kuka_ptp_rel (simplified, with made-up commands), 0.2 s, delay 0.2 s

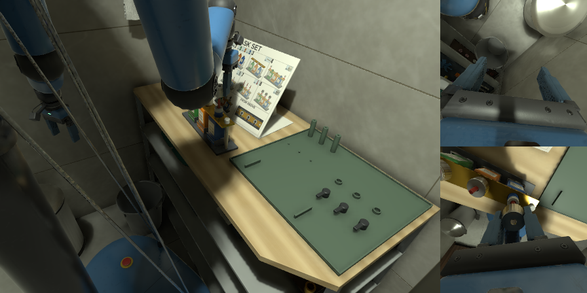R joints -31 16 92 0 -108 -163, 468 16 924, 0 0 -100, 24 -97 0, 38. L joints 78 -3 71 0 -68 -60, 143 510 682, 0 0 -100, -30 95 0, 94. Torso joints 757. Base. Camera -111 -480 1290, 61 51 -61, 66 -75 2

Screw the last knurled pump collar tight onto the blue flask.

R: GRIP(28.9)
